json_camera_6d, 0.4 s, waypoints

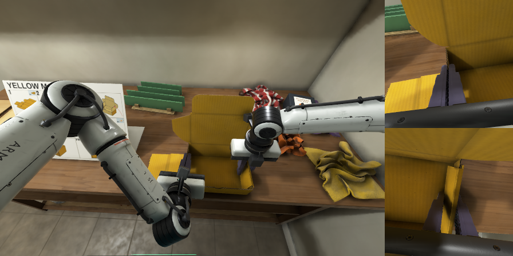R 187 158 537, 5 66 75, 100 2 -9, 19. L -19 109 542, 9 -35 93, 100 7 -7, 2. Base. Head 0 49. Camera 534, 0 -66 -75
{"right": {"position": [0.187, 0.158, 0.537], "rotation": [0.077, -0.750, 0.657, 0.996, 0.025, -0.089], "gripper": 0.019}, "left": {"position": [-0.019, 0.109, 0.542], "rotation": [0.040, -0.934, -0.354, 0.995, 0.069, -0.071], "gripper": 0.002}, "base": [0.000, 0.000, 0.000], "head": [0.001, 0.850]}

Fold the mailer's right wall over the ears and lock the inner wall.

{"right": {"position": [0.189, 0.159, 0.538], "rotation": [0.074, -0.747, 0.661, 0.995, 0.007, -0.103], "gripper": 0.007}, "left": {"position": [-0.019, 0.113, 0.545], "rotation": [0.039, -0.930, -0.366, 0.996, 0.067, -0.064], "gripper": 0.000}, "base": [0.000, 0.000, 0.000], "head": [0.004, 0.849]}
